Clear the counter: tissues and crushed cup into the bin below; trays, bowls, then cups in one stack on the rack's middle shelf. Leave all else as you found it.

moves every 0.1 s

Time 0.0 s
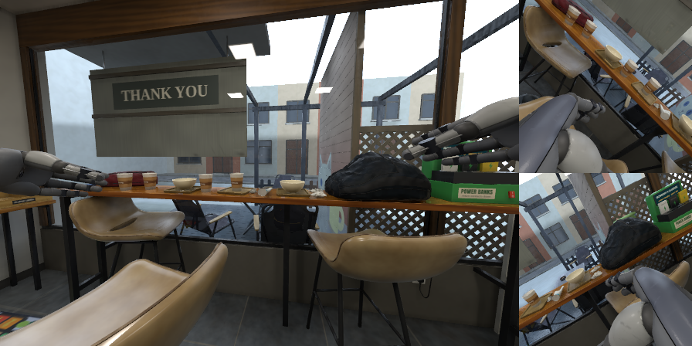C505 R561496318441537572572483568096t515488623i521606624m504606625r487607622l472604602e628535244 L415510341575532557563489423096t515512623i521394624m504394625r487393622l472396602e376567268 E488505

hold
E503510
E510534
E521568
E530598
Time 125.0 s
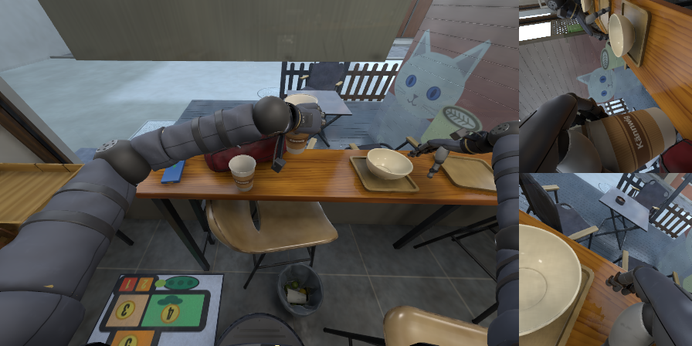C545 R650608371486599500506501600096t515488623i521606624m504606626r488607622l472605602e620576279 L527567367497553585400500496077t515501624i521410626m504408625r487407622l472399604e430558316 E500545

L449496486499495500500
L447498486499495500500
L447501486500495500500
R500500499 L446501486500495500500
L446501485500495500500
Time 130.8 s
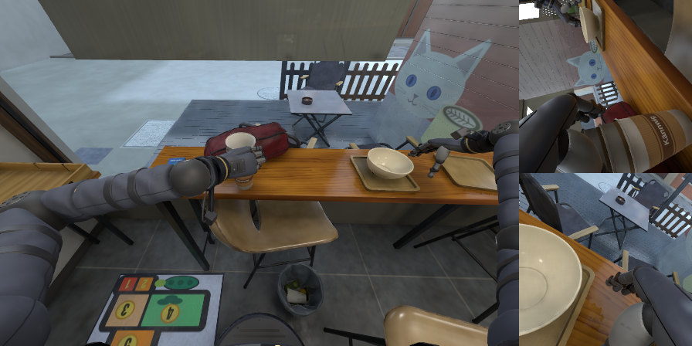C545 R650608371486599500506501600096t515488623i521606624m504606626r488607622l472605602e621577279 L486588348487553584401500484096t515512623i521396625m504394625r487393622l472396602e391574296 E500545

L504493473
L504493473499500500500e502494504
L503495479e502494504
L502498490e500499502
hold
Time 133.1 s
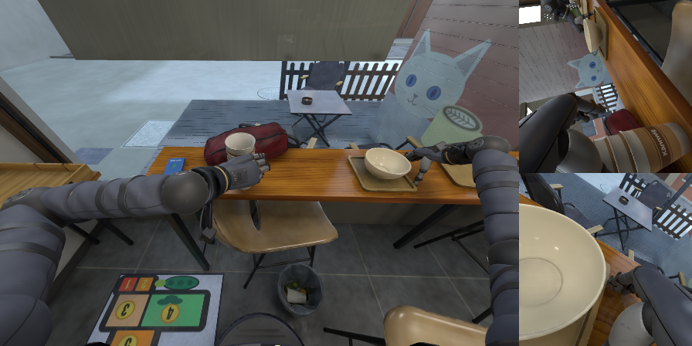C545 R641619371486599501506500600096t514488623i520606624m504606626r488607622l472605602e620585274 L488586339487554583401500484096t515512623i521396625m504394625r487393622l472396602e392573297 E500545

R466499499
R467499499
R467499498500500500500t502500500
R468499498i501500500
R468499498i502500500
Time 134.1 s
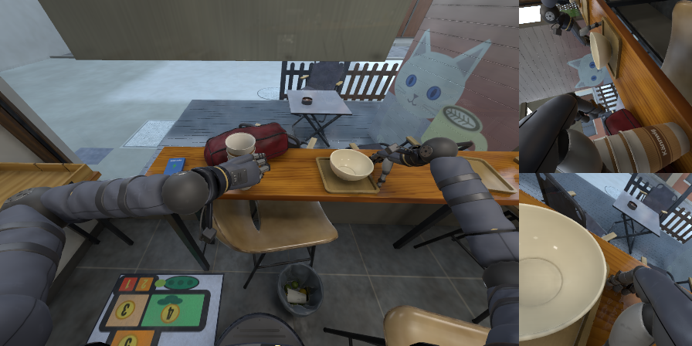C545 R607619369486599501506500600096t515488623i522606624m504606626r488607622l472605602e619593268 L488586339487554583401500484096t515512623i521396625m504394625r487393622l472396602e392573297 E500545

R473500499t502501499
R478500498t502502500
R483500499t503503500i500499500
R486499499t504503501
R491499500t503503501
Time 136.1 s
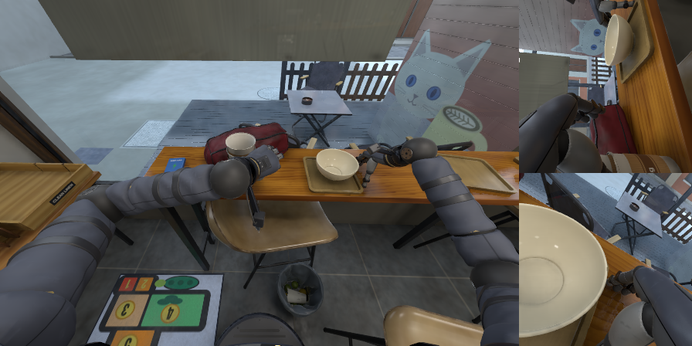C545 R596619369486599501507500600096t515488623i521606624m504606626r488607622l472605602e617595269 L501591347479573564413516453096t515512623i521396625m504394625r487393622l472396602e413582306 E500545

L518507512492487491500
L518507512492488491500
L518506513493488490500
L517506513493487490500
L517507512492487490500
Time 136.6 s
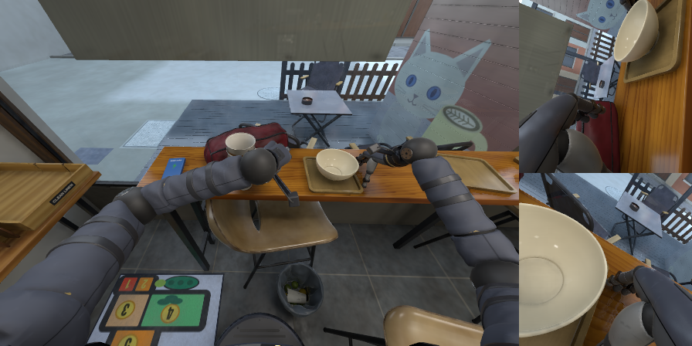C545 R596619369486599501507500600096t515488623i521606624m504606626r488607622l472605602e617595269 L510596353480586547431521431096t515512623i521396625m504394625r487393622l472396602e428587309 E500545

L518506512492487490500
L518507512492488491500e524502502
L517507512492488491500
L516506513492487490500
L517507513492487490500
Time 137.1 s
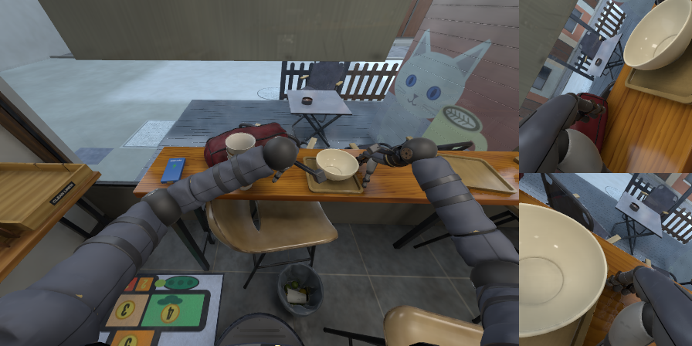C545 R596619369486599501507500600096t515488623i521606624m504606626r488607622l472605602e617595269 L520600359487595528453519414096t515512623i521396625m504394625r487393622l472396602e441589309 E500545

L517507512493487490500
L517507512493488491500e520496501
L516507512492488491500e516489504
L516507513492487490500e515486505
L517507513492487490500e516486504
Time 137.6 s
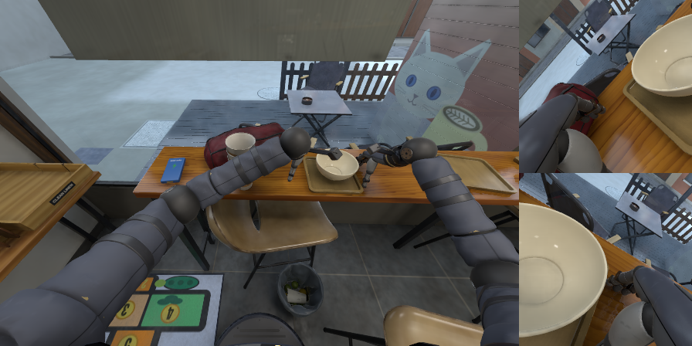C545 R596619369486599501507500600096t515488623i521606624m504606626r488607622l472605602e617595269 L530604365499599512478511403096t515512623i521396625m504394625r487393622l472396602e452585310 E500545

L516507512493487490500e516487503
L516507512493487490500e516488502
L515507511493488491500e515489501
L509504507495493494500e510492501
L503501502
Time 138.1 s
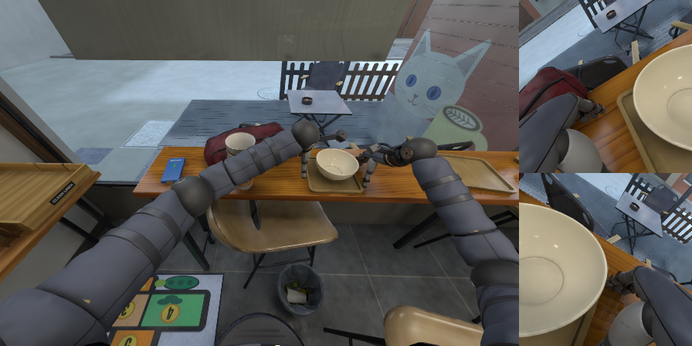C545 R596619369486599501507500600096t515488623i521606624m504606626r488607622l472605602e617595269 L538607370513599500500500400096t515512623i521396625m504394625r487393622l472396602e460579311 E500545

hold
L499499499501500500500
hold
L500502500
R499500500 L503510502e500498501
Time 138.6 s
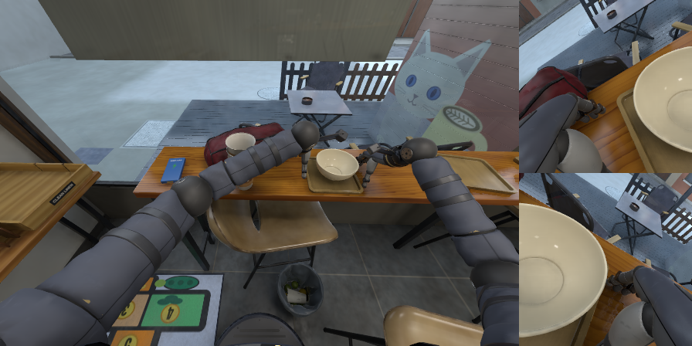C545 R596619369486599501507500600096t515488623i521606624m504606626r488607622l472605602e617595269 L538608370514599500500500400096t515512623i521396625m504394625r487393622l472396602e460579311 E500545

R498500499499501500500 L505518503e501496501
L503522503e499497501
R499500500 L501522501e497499501
R498500500 L502517500e499498501
R498500500 L505509500e503497500
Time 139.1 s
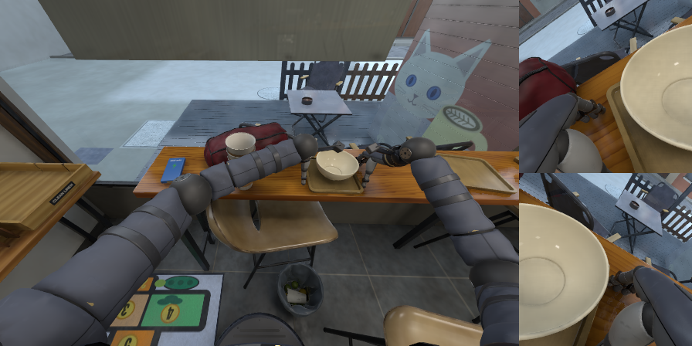C545 R595619369486599501508501600096t515488623i521606624m504606626r488607622l472605602e617595270 L540618371514599500500500400096t515512623i521396625m504394625r487393622l472396602e460578312 E500545

R498500500 L507503499e506494501
R498500500 L507500499e506493501
L505500500
Rt501499500 Li500498499
hold
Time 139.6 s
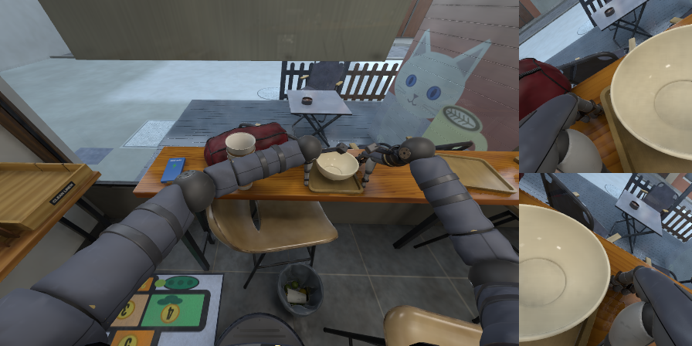C545 R595619369486599501508500600096t514488623i520606624m504606626r488607622l472605602e617596270 L543619371514599501500500400096t514512623i520396625m504394625r487393622l472396602e462576312 E500545

Rt502499500
R498500499i501499500 L499500498i502496499
R489500493 L491500492e485494505
R480500486500499500500 L482500485t502500500i502496499e472490508
R474499481t503499500 L475499481t502500500e467490508
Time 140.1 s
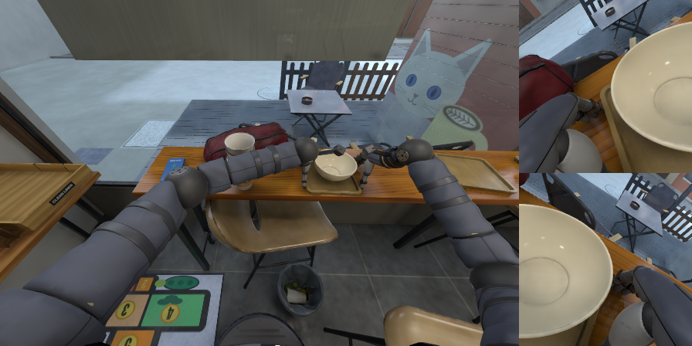C545 R590619366486599501507500600096t514488623i520606623m504607626r488607622l472605602e616596268 L539619368514599501500501400096t514512623i521393624m504393625r487393622l472396602e455574313 E500545

R473499481i502498501 L474499480e468495505
R474499481500499500500i503498501 L476500481e471500502
R476500482 L478500482e474501501
R478500484i503497501 L480500483e478502500
R480500486i503496501 L483500486499499500500i501501501
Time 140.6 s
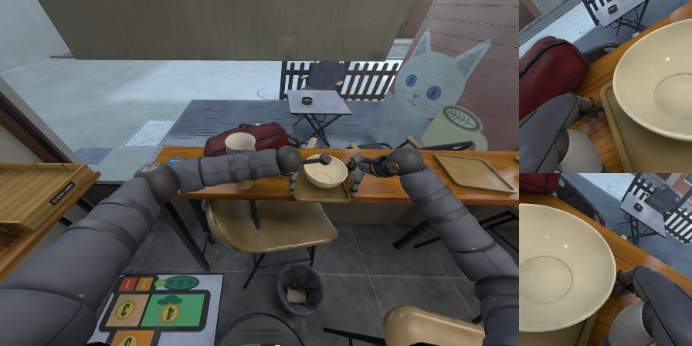C545 R579619357486599501507500600096t515488623i521606624m504606626r488607622l472605602e617599264 L526619359514599501500501400096t515512623i521392623m504393625r487393622l472396602e440573315 E500545

R484499489t502500500i502495501 L486500489i501502501
R487499491i502495502 L490500492
R492500494i502495501 L495500495t502501500i501501501
R496500498i502494502 Lm499502500
Ri502494501
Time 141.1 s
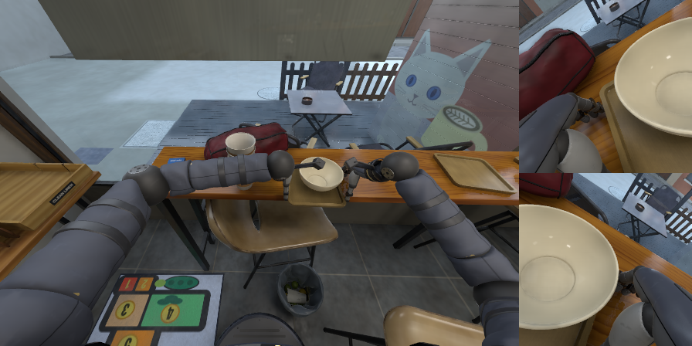C545 R574619354486599501507500600096t515488623i521600625m504606626r488607622l472605602e617600263 L522619355514599501501501400096t514512623i521394624m504393625r487393622l472396602e435574314 E500545

R498499500500499500500i502493502 Lt503500499
hold
hold
Ri502497500 Lt505500500
R499500499i502499500 L500499500t502489504i500508502m500506501r500504500l500503502
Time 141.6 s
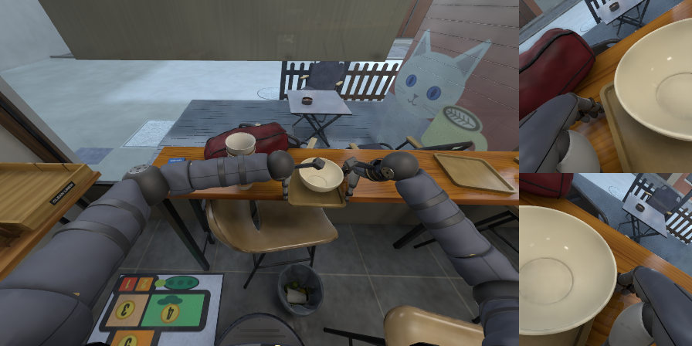C545 R574619354486599501507500600096t516487623i521595627m504606626r488607622l472605602e617600263 L522619355514599501501501400096t514512622i521395624m504393625r487393622l472396602e435574314 E500545

R501499499i502499500 L497497500t501480503i500516502m500513501r500512500l500509505
R504497499i501498501 L494493501499501500500t501482502i500515501m500513500
R505491500500499500500t499501500 L494486501i500510500m500511500r500511500l500509504
R504486500i499506499 L495479500t500493499i500509499m500512500r500511500l500509503
R503482500t499500500i499510497 L497474500t500491499i500510499m500512500r500511500l500510502
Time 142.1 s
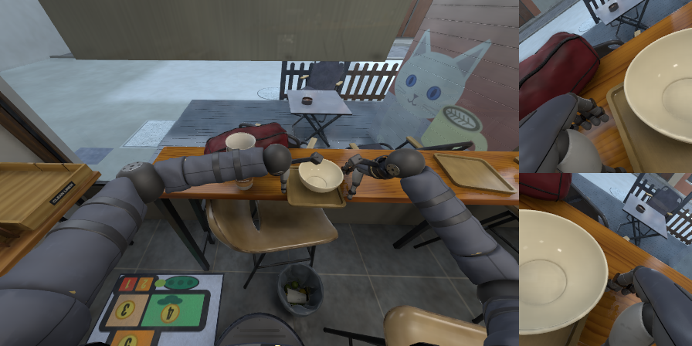C545 R576615354486599501506500600096t516488623i522596627m504606626r488607622l472605602e618598263 L520613355514599500500500400064t515492625i521414626m504411626r487410622l472409609e433571315 E500545

R503480499i499510497 L498473500t500490500i500511500m500512500r500511500l500513501
R502478500 L501476498t500490500i500511500m500512500r500512500l500511500
R501479500 L504480495t500499500i500501500m500501500r500508500l500506500e504486503
R499479500 L507484492504504500500t500494499i500503499m500501499r500507500l500505500
R497479501501499499500 L509487490509508500500t500497500i500503500m500504500
